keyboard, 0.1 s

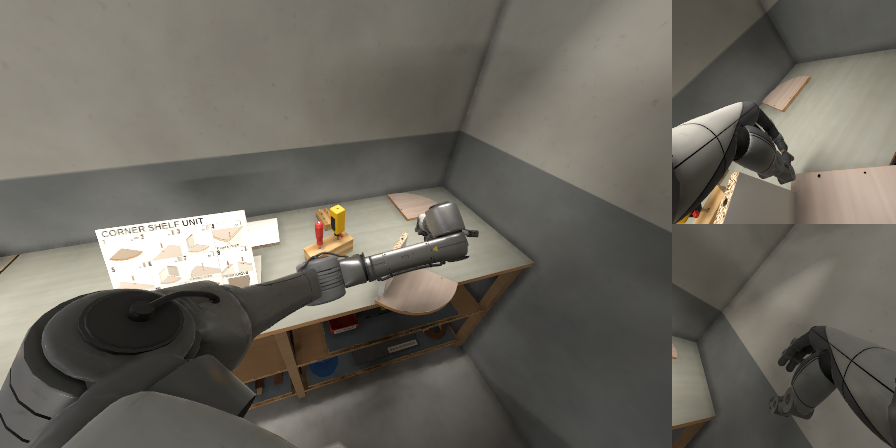R 597 242 308, 36 80 49, 37 -60 71, 48, tips 13 18 134, 25 83 135, 7 82 135, -12 83 131. L 303 558 565, 0 100 7, -18 7 -98, 0, tips 18 -42 121, 19 -61 124, 7 -49 67, -11 -47 60. Base. Head 31 40. Camera 713, 0 64 77, 100 0 0

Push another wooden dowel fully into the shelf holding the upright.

R> x1 L> d1 f22
